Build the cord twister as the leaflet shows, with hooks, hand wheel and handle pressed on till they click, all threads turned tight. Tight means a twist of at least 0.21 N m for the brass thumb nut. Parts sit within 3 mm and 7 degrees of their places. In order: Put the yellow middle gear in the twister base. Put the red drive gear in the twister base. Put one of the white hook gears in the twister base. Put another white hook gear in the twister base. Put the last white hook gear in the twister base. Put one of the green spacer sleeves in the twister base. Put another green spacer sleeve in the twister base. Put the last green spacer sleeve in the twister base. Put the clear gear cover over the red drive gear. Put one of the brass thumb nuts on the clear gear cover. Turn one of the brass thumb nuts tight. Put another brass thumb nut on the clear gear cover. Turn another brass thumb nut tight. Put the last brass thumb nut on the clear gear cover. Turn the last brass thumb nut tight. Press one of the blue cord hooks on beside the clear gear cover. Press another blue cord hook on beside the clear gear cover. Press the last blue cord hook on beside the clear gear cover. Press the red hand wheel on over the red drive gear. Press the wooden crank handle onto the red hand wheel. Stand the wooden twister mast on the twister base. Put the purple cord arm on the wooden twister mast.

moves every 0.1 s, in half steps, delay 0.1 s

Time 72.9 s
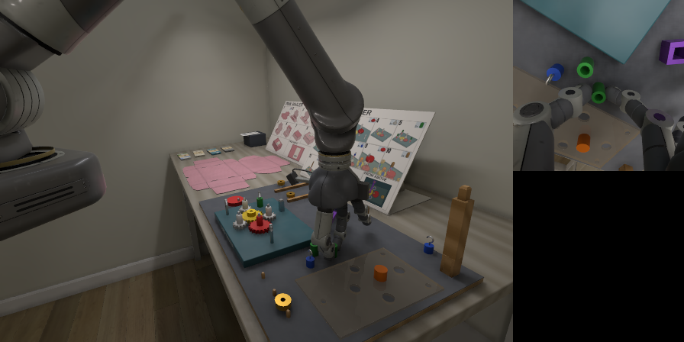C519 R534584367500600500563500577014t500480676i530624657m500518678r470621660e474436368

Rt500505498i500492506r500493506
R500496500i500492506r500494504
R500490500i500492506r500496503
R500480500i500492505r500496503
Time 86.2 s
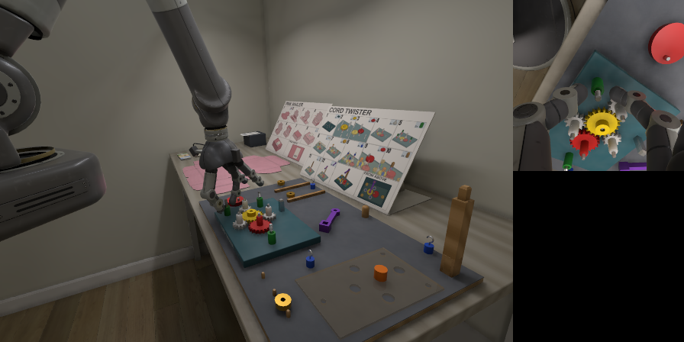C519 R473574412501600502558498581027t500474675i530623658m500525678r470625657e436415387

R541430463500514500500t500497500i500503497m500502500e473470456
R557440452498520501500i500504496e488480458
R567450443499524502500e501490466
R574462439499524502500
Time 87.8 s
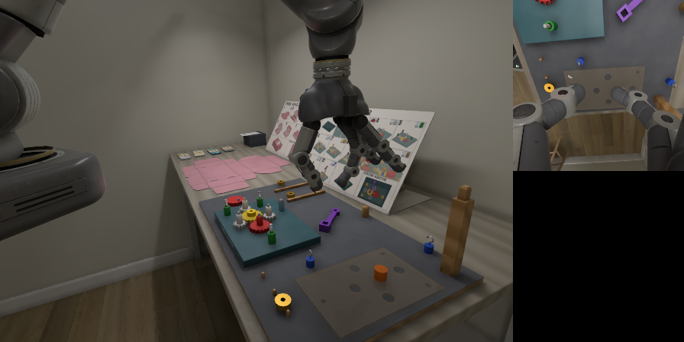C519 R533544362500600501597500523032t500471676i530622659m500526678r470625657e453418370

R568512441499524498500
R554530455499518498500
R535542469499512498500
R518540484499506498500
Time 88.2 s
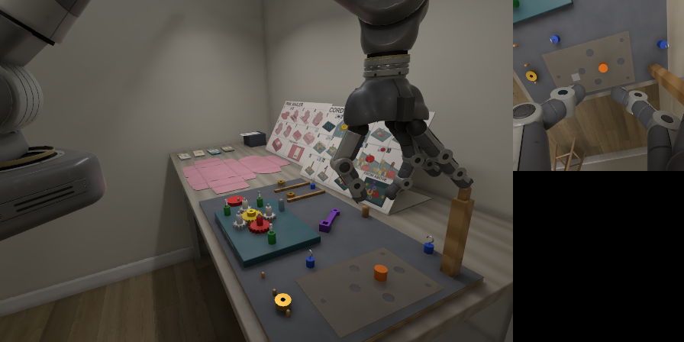C519 R548547349500600501600500505032t500471676i530622659m500526678r470625657e465427368

R507530494
R501516502
hold
hold
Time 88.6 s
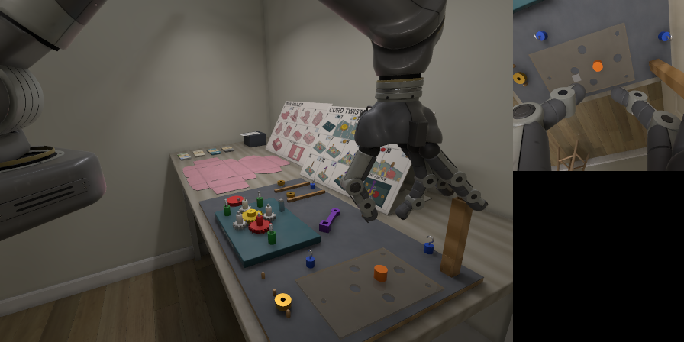C519 R550553347500600501600500503032t500471676i530622659m500526678r470625657e470431367

hold
hold
R500500500
R500506500
R500518500500502500500
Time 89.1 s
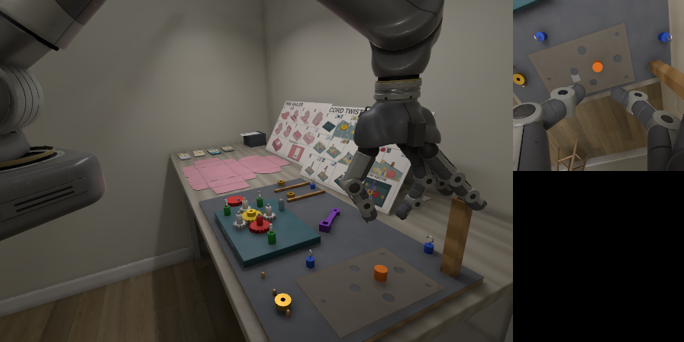C519 R550554348500600501600500503032t500471676i530622659m500526678r470625657e469431367

R499532498
R499544498
R499552498
R501552498
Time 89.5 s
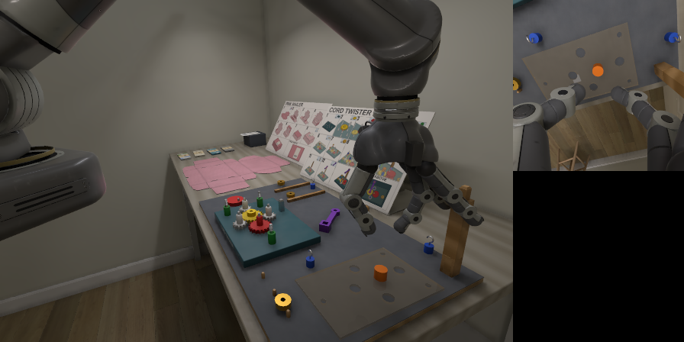C519 R550562347500600501600500502032t500471676i530622659m500526678r470625657e472434367

R500552500500500500500
R500552500
R500552500
R500552500
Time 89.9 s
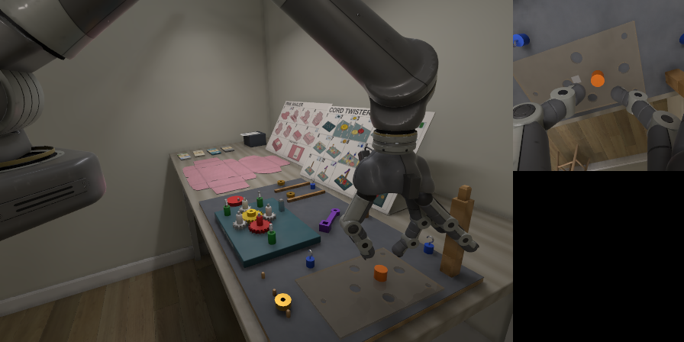C519 R550573347500600500600500502032t500471676i530622659m500526678r470625657e477440367

R500546500t500508500i500503497m500495500
R498536501t500510500
R498522501t500506500m500495500
R500510500t500499500i500503497m500495500
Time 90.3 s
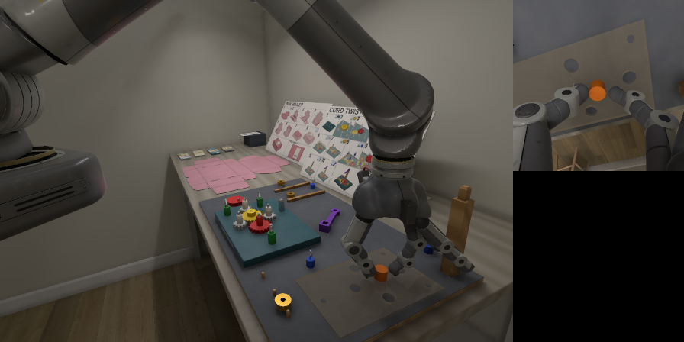C519 R550583347500600500600500502022t500477676i530621660m500523678r470625657e481446367

R500502500500500500500m500495500
Rt500503500m500497499
Rt500509498i500501499m500489496r500497502
Rt500515495i500497502m500482492r500493506
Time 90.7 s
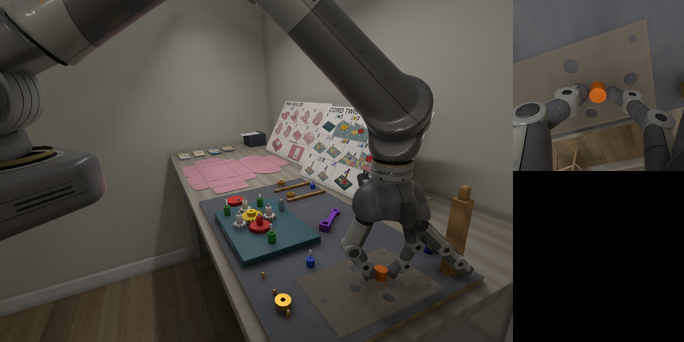C519 R550583347500600500600500502019t500477676i530621661m500519678r470624657e481446367

Rt500514495i500494505m500479491r500492506
Rt500515495i500493505m500479491r500492506
Rt500514495i500495503r500492506
Ri500496503r500492505
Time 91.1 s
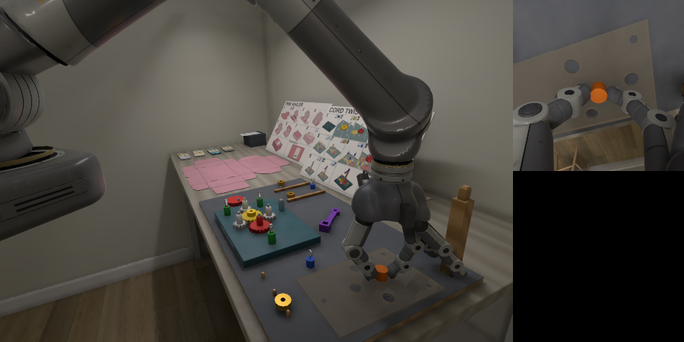C519 R550583347500600500600500502016t500479675i530612667m500519678r470615665e481446367

Ri500493504r500492505
Ri500493504r500492505
Ri500496502r500492505
R499494502i500495502r500492505
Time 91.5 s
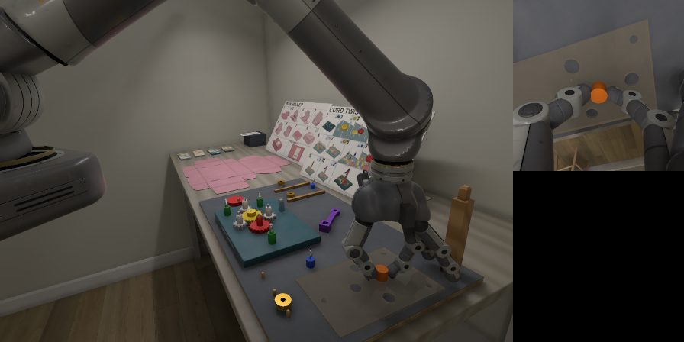C519 R550583347500600500600500502016t500479675i530604672m500519678r470606671e481446367

R499486502i500495503r500493504
R500474500i500494503
R499464498i500495502
R498444501500498500500e478472511
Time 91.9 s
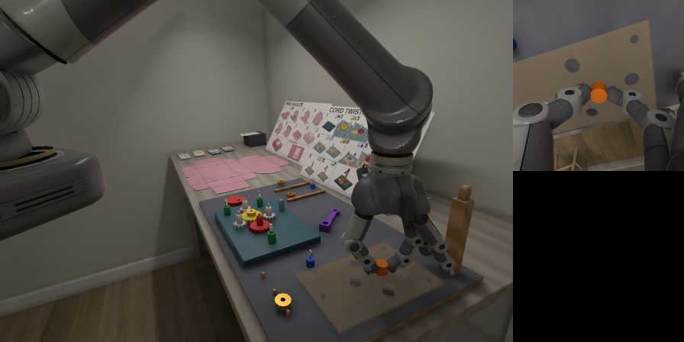C519 R550579347500600500600500502016t500479675i530599675m500519678r470598675e480444367

R493426506500494500500i500497501r500499500e468460511
R481420520498486501500e459448508
R465424531499476502500e452442506
R456444542501468502500r500498501e452448506
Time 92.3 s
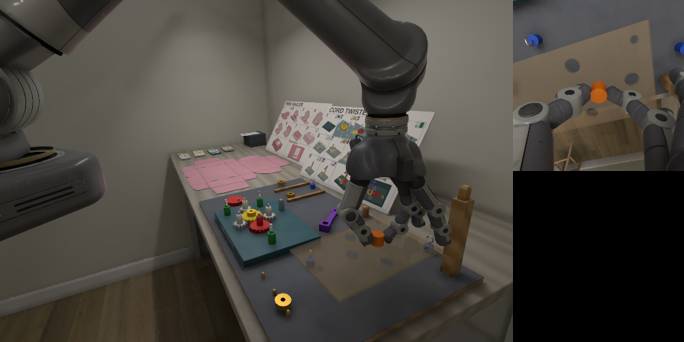C519 R547564350500600500600500510016t500479675i530595676m500519678r470597676e473435369

R451468548501462502500
R451486548499462502500
R452494549498462501500
R449500548500462500500
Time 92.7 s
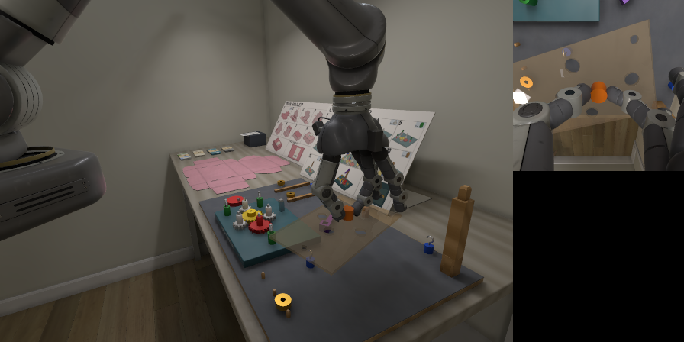C519 R537558360500600500593500537016t500479675i530595676m500519678r470595676e463425370

R449502548501462502500
R449504548501462502500
R450504550501462502500
R449502548499462502500
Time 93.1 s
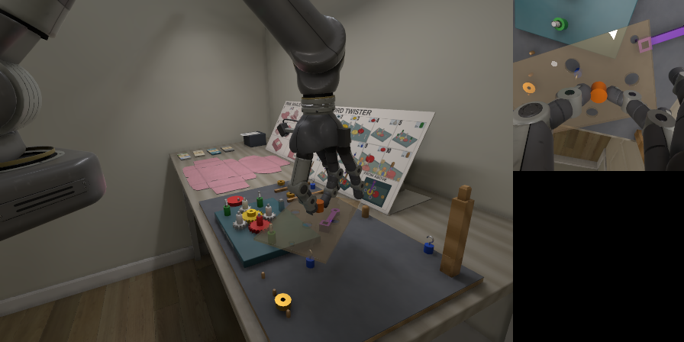C519 R525559371500600500578500563016t500479675i530595676m500519678r470595677e456420371

R451502546500462500500
R449504548501464502500
R449504546501464502500
R449504548500462500500
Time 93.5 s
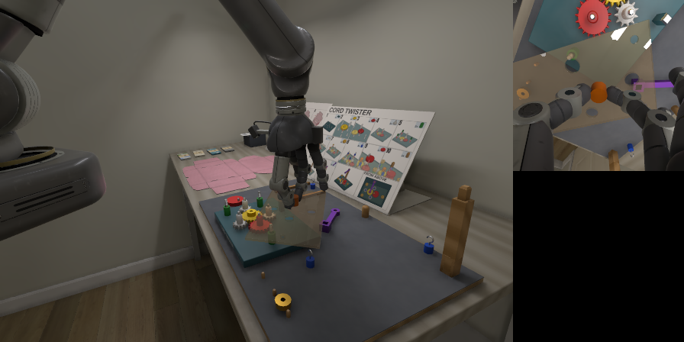C519 R514559381499600500556500583016t500479675i530595676m500519678r470595677e450416372

R451502548500462500500
R451502548500462500500
R449504548501462502500
R449504548500462500500
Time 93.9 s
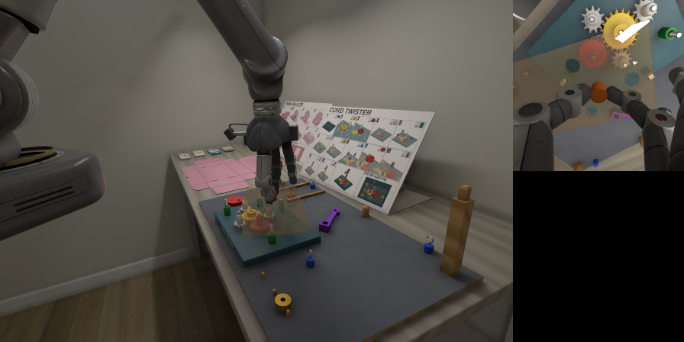C519 R503560392500600500530500595016t500479675i530595676m500519678r470595677e445414373

R451504548500464500500
R456502542500468500500
R464504535500472500500
R474510524501480502500
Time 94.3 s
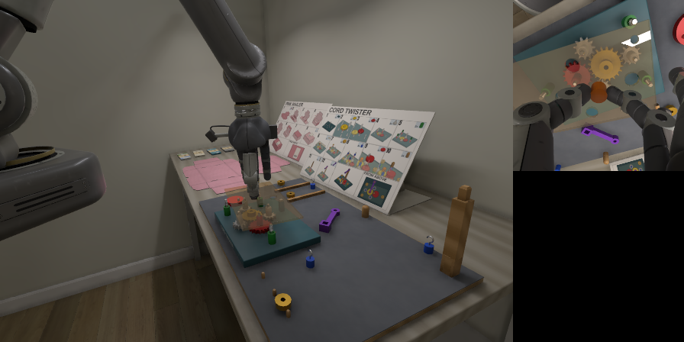C519 R493561401500600500503500600016t500479675i530595676m500519678r470595677e441412375

R485516513501490502500
R495512506500496500500
hold
hold
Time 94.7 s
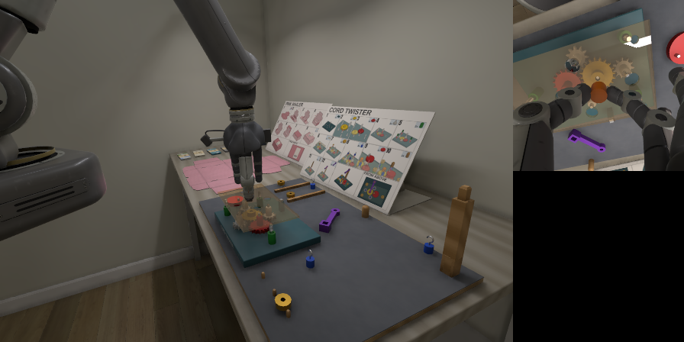C519 R490564404500600500496500600016t500479675i530595676m500519678r470595677e442413377

hold
hold
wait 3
R502504499497498497500
R501510498496498495500
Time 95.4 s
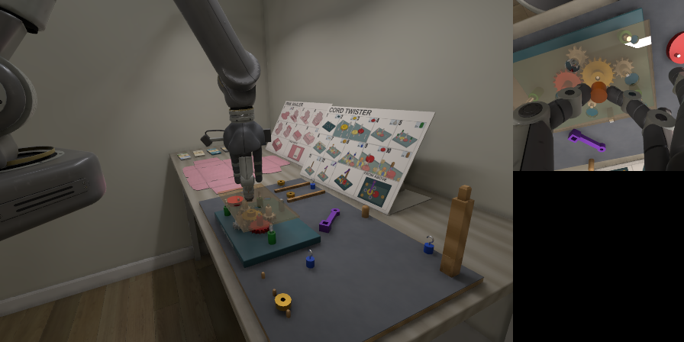C519 R490564404500600500496500600016t500479675i530595676m500519678r470595677e442413376

R500510500
R499508498499500498500
R500508500
R498510501
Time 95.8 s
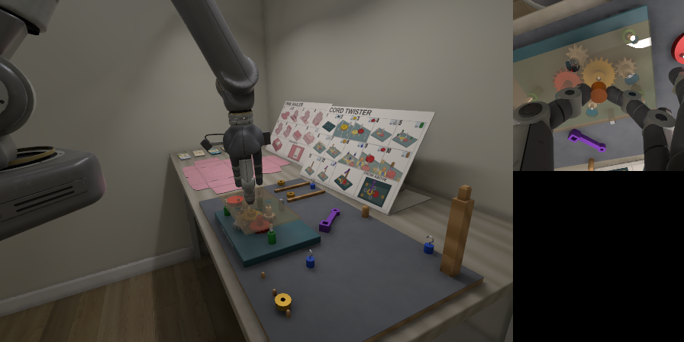C519 R490566404502600499495501600016t500479675i530595676m500519678r470595677e442414378

R500512500
R499516498
R500520500
R500518500
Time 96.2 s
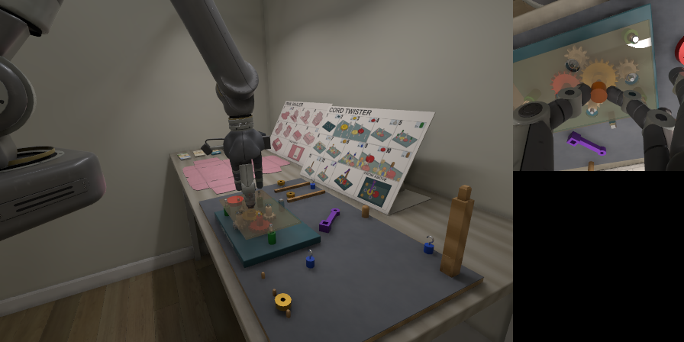C519 R490569404502600499495501600016t500479675i530595676m500519678r470595677e444415380

R500510500
hold
hold
R500500500t500507497m500489496
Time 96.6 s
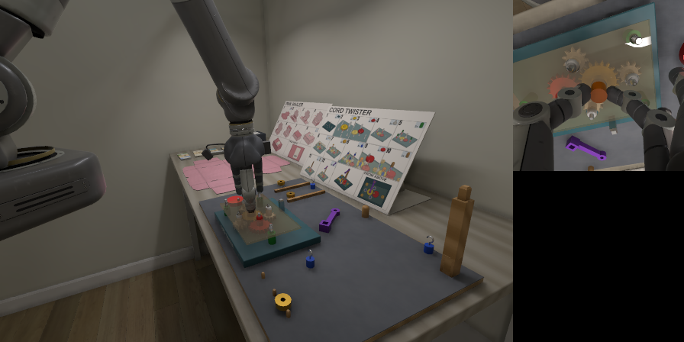C519 R490572404502600499495501600016t500479675i530595676m500519678r470595677e446417381

Rt500501500m500499500
Rt500498500m500501500
Rt500497500m500503500
Rt500496500m500503500
Rt500494500i500508496m500505500r500509496
Rt500494500i500519490m500506500r500517491
Ri500520488m500506500r500517490
